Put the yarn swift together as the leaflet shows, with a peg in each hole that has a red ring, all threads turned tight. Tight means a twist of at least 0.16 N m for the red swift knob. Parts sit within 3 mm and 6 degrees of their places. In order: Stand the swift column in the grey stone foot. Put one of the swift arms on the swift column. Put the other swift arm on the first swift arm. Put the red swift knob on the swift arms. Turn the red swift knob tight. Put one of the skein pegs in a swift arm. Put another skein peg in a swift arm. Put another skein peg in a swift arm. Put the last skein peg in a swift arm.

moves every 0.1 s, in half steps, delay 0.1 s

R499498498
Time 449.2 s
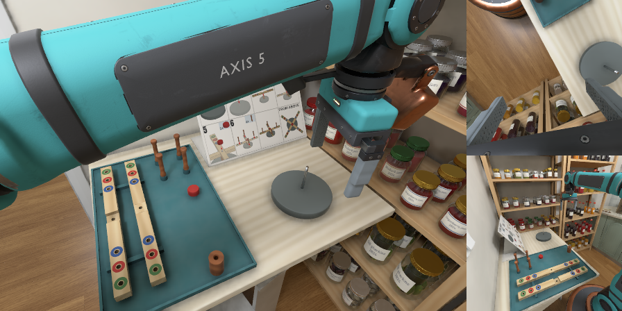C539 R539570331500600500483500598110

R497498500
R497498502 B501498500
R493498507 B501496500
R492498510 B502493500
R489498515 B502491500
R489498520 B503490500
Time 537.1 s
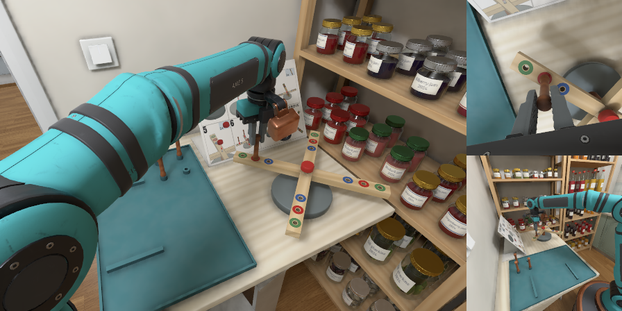C539 R516609402500600500591500542018

R499494498
R499474498
R494450499500500500504
R474430508
R451426520
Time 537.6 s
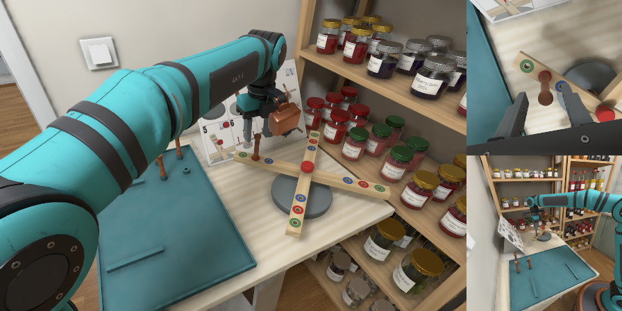C539 R515603402500600500591500542046

R421442534
R404466541
R392488544
R390498545
R390506545
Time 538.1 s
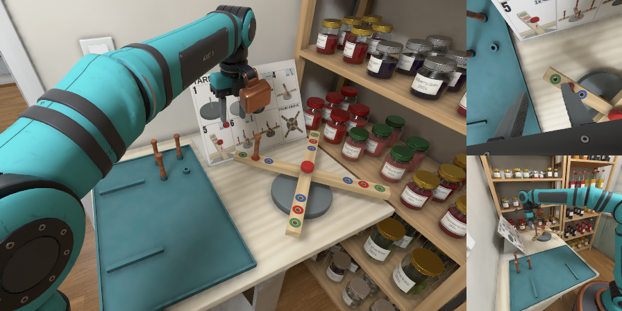C539 R494595411500600500591500542046

R390514545
R390522545
R392528544
R396534544
R399544541
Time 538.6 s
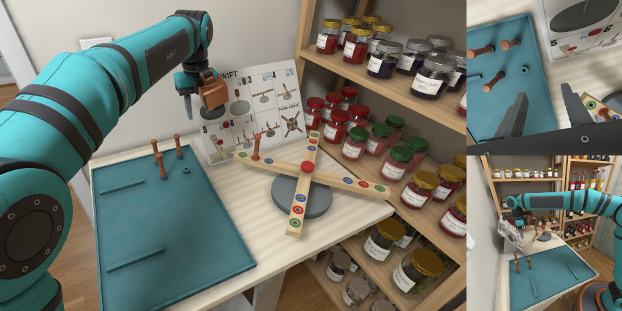C539 R470601422500600500591500542046

R407558538
R417570534
R440574525
R462566515
R483544504
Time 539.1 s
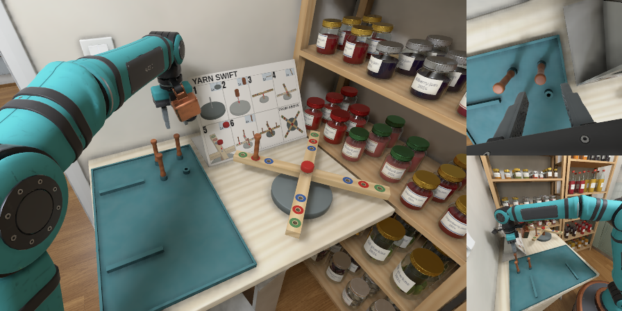C539 R454616429500600500591500542046

hold
hold
hold
R497510500
R497524500500500500488
R497536500
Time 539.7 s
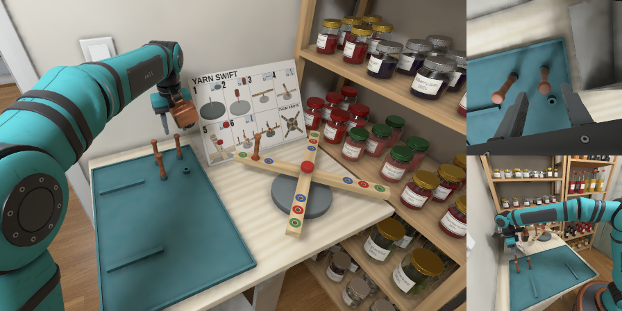C539 R453620430500600500591500542046

R499538498
R498532497
R498524497
R499514498
R499508498
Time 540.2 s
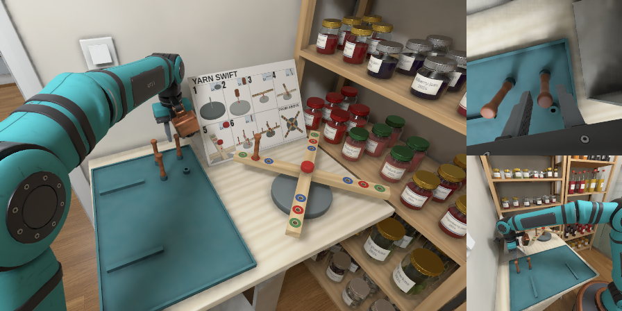C539 R453628430500600500591501542034

hold
hold
R499496498502500499466
hold
hold
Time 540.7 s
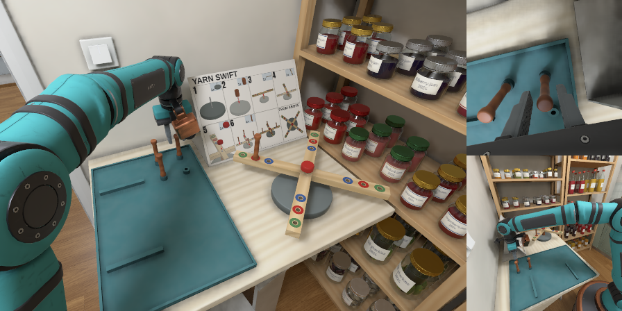C539 R453629430500600500591500542019

hold
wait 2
R498476497
R499450496
R507416495
R517396493
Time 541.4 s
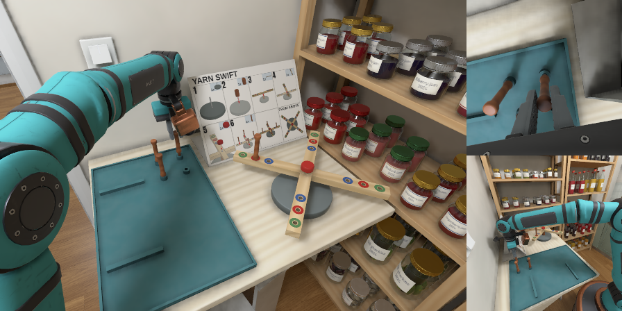C539 R453622430500600500591500542018

R537390486
R557394480
R578408475
R590422471
R600438469
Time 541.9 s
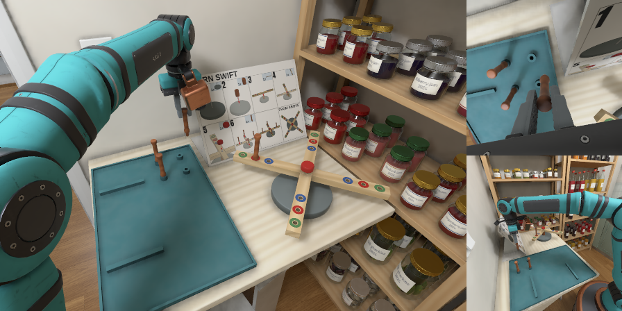C539 R467600426500600500591500542018

R607450469
R614462471
R618472473
R619480475
R620486479
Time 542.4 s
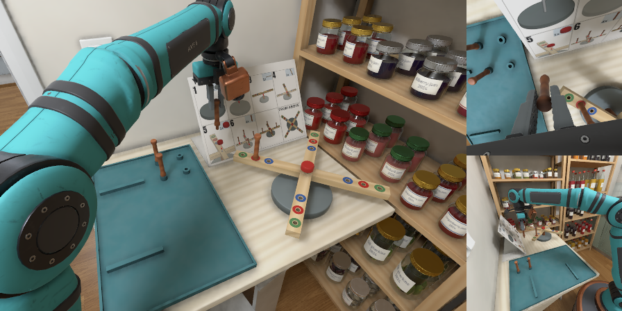C539 R493592420499600500591500542018

R621492484
R622498490
R622502493
R623506497
R622510503
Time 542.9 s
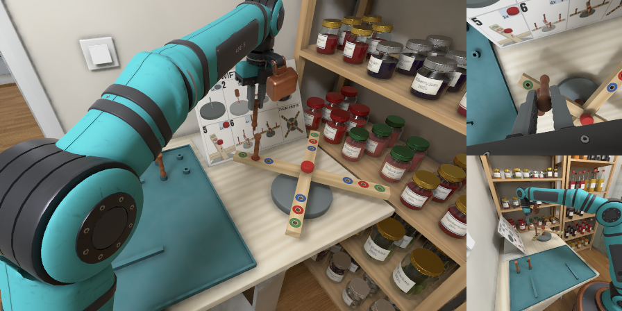C539 R521592418499600500591500542018

R622512507
R620516511
R620520511
R618524515
R614528516
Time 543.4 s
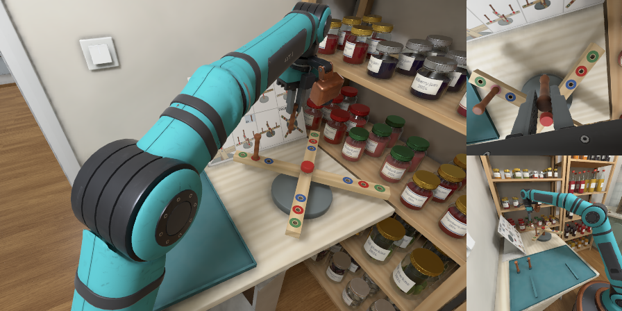C539 R549596421500600500591500542018

R598532514
R577532512
R543520506
hold
hold
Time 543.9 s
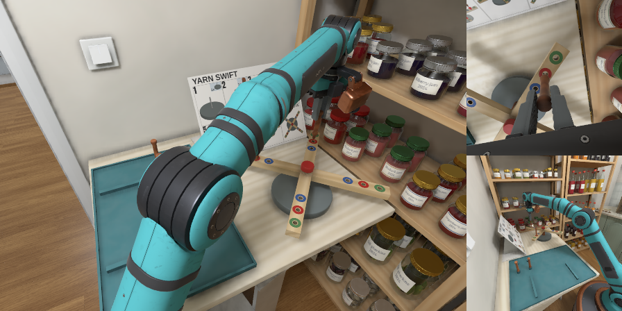C539 R564603424500600500591500542018

hold
hold
R499502498
R498508497
R498510497
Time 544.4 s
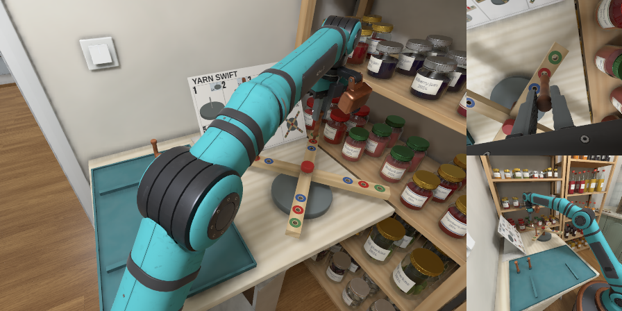C539 R564603424500600500591500542018

R498510497
R499508498
R498508497
R498508497
R498510497
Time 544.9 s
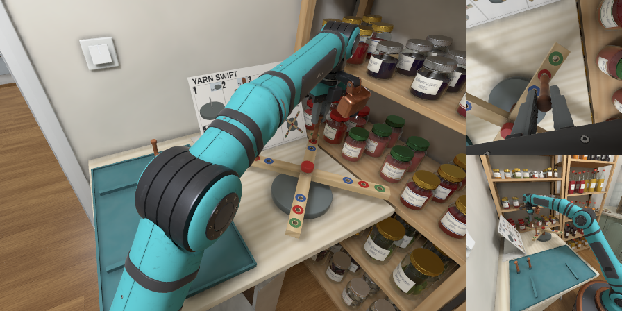C539 R564606423500600500591500542018

R499512498
R499514498
R499512498
R498508497
hold
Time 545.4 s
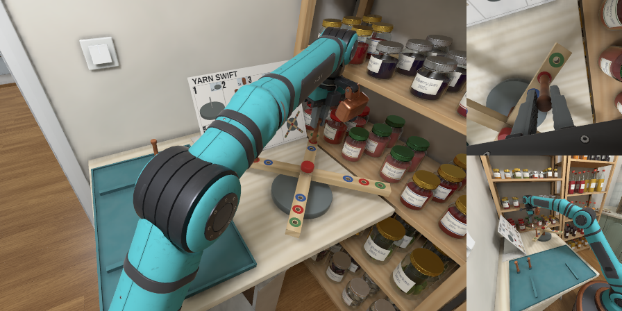C539 R564610424500600500591500542018

hold
hold
hold
hold
R499498498500500500524
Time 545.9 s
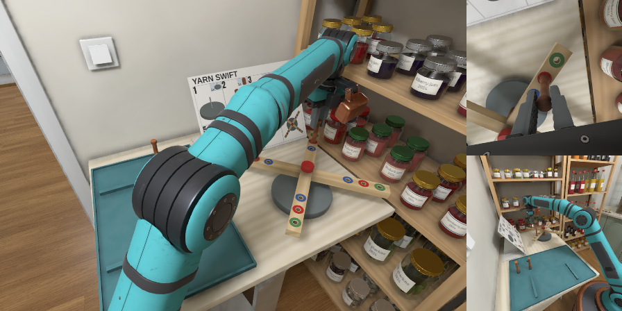C539 R564610423500600500591500542018

R499492498
R499470498
R492442496500500500504
R465420493
R435418487
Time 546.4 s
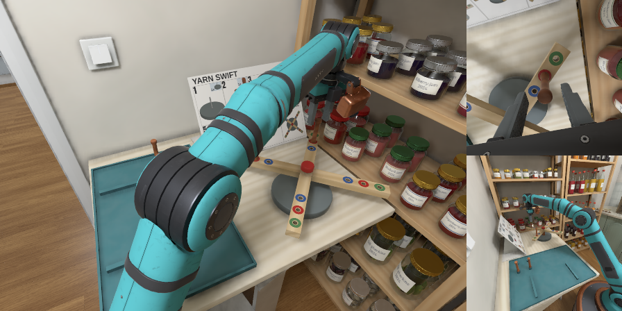C539 R563602423500600500591500542046

R400438482
R379464477
R369488477
R368500476
R368508476
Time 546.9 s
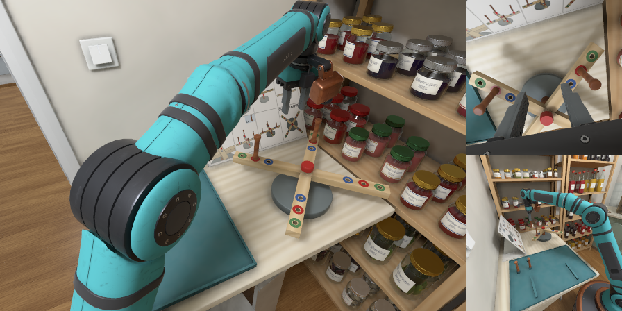C539 R537595419500600500591500542046

R368512476
R366514477
R369518477
R369522477
R371524476
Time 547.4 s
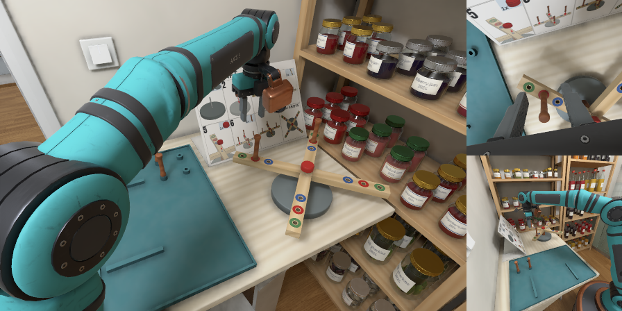C539 R508599414500600500591500542046

R369524477
R371526476
R372528478
R372532478
R372532478
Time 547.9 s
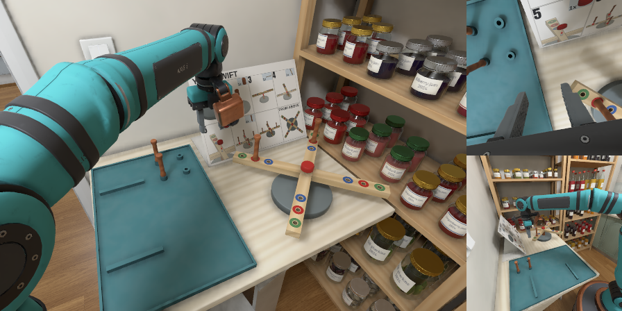C539 R478606409500600500591499542046

R372534478
R375538478
R377542479
R394542482
R415540484
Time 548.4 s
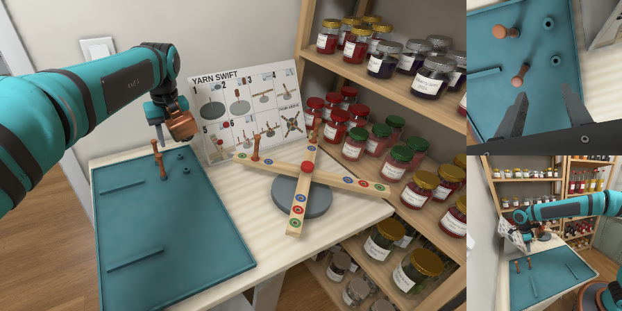C539 R451616405501600500591499542046

R449526490
hold
hold
hold
R497510500
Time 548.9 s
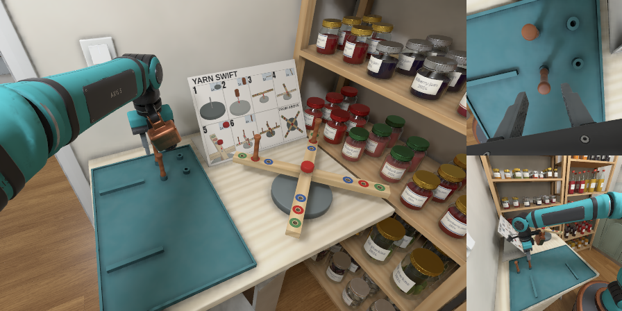C539 R444619404500600500591500542046

R494524499500500500488
R496536498
R498538497
R499530498
R499524498
